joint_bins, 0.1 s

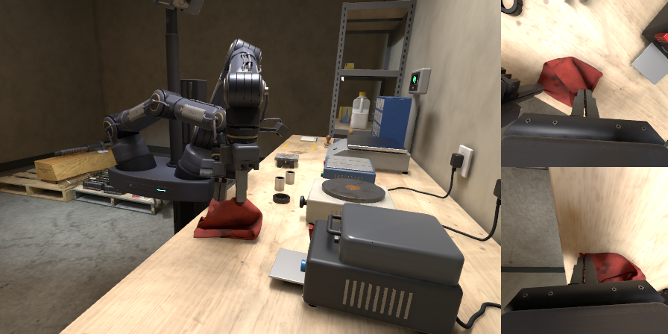R joints -70 90 -20 25 -5 73 59, 389 390 16, 34 5 -94, -14 99 0, 2. L joints 30 28 6 70 -22 75 -79, 482 482 93, 0 0 -100, 86 52 0, 3. Torso joints 496. Camera 1036 672 321, -92 -28 -27, -30 95 3

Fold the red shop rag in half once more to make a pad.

128 127 128 127 128 130 128 0 127 127 127 127 129 131 132 13 128
